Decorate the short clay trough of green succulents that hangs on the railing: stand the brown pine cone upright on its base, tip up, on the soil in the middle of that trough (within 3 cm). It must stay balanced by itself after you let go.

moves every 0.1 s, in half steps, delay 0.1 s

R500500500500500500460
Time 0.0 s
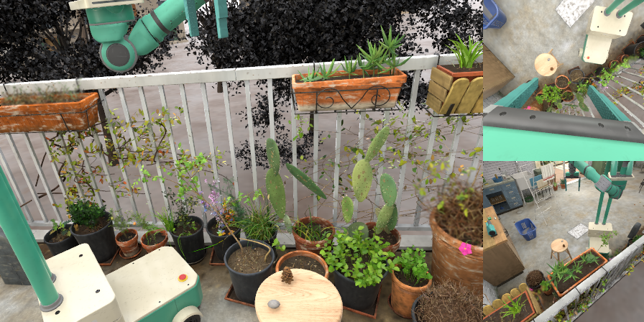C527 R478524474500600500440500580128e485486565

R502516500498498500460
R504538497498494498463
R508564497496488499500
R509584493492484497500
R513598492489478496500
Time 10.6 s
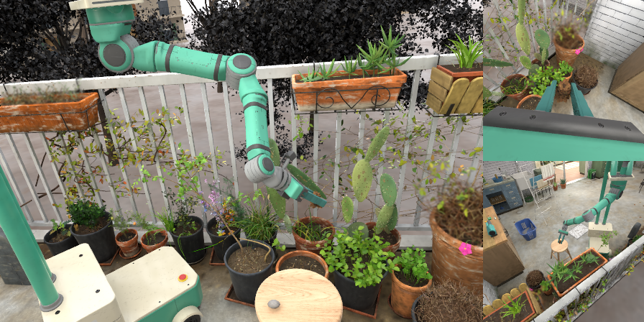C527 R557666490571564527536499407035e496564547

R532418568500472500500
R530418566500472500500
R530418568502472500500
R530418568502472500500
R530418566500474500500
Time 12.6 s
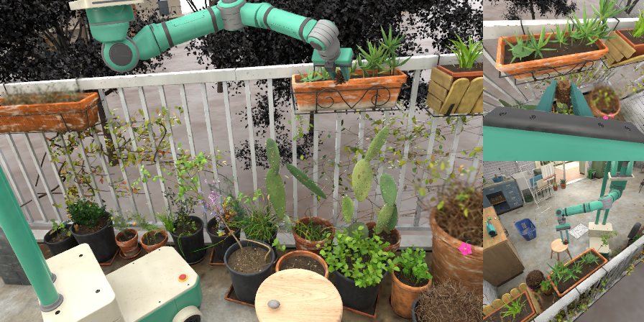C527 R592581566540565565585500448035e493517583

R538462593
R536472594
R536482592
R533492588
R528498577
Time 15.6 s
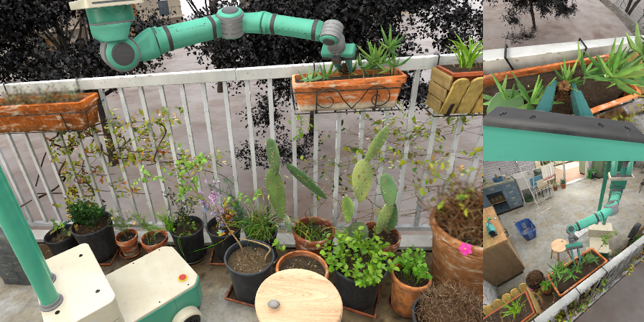C527 R610588617540564565585500448035e489526597

R503520506
R502516502
R500516502
R500510502
hold
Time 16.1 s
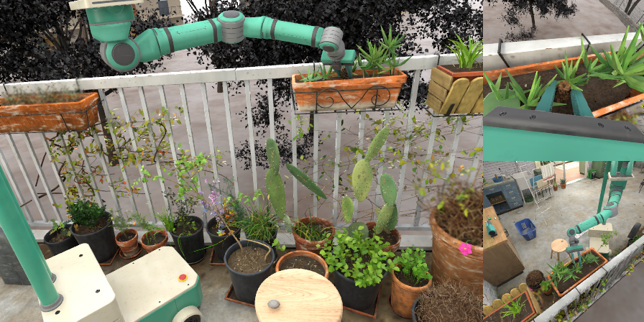C527 R611593619541564565585500447035e490530597

hold
R500504500500500500528
hold
hold
hold
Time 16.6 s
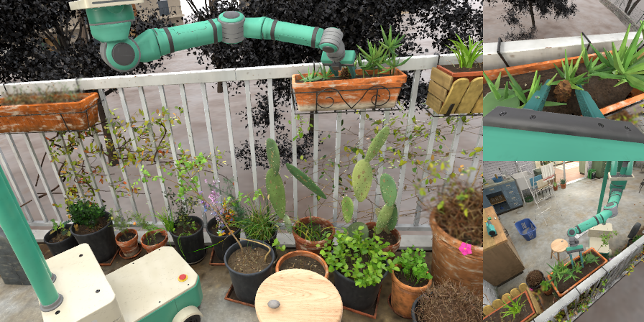C527 R611593619540564565585500447063e490530597

R497494494
R492486487
R485476478
R481466470
R476458463
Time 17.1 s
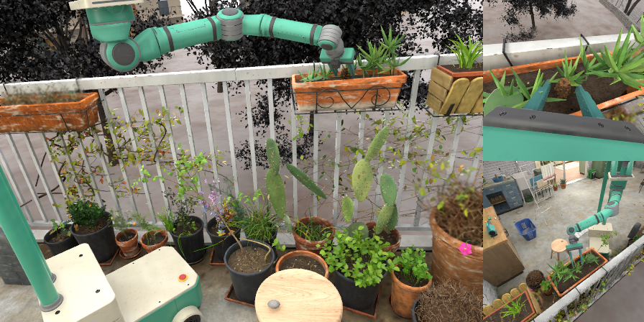C527 R608589616541564565585500447063e489527598

R473450457
R471444456
R471438454e491450495
R473440455
R476444459
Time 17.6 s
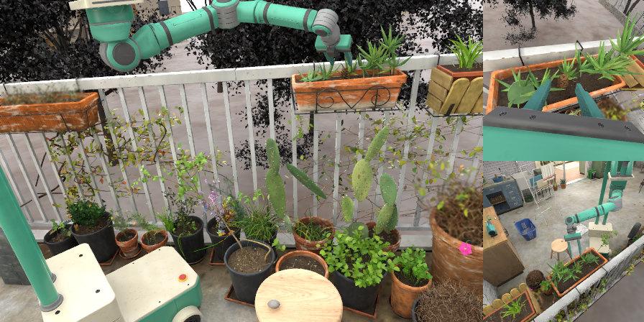C527 R601574604541564565585500447063e486516600

R479454467
R484462474
R487476484
R497488492
R502498498
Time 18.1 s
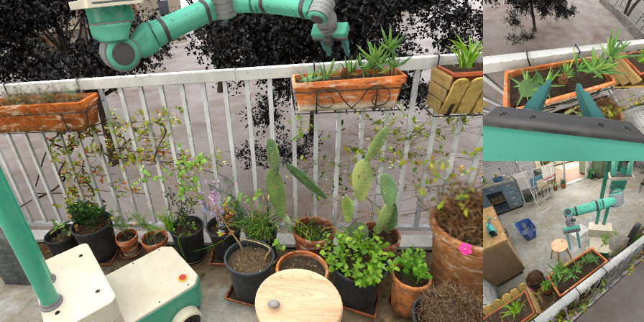C527 R596564597541564565585500447063e484508599

hold
hold
R500500500
hold
R502500500
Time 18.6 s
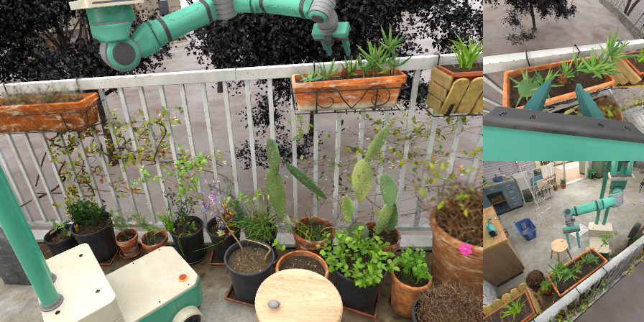C527 R597564597540564565585500447063e485508599

R502500498
R500502502
hold
R501500504
hold
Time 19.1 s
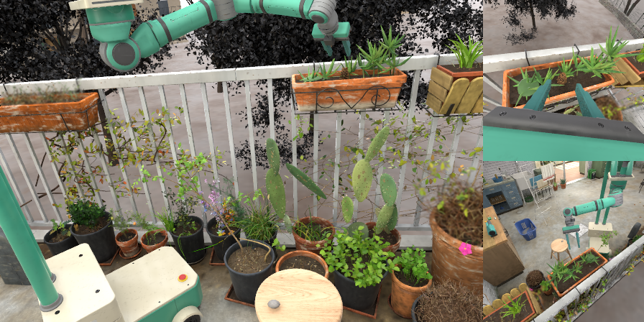C527 R597565596540564565585500447063e485508598

R500500502
hold
R500498498
hold
hold
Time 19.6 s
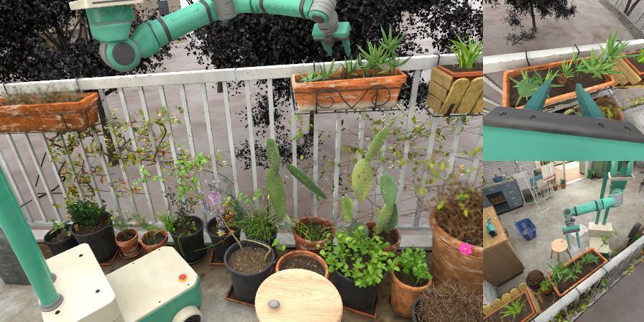C527 R597564596540564565585500447063e485508598

hold
R500500500
hold
hold
hold
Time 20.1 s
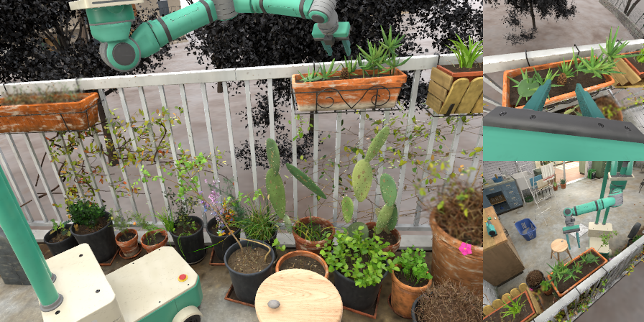C527 R597564596540564565585500447063e485508598

hold
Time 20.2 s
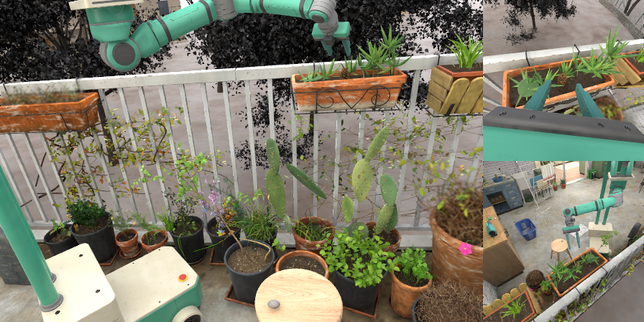C527 R597564596540564565585500447063e485508598

hold
hold
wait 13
R500500500
hold
R502500498
done
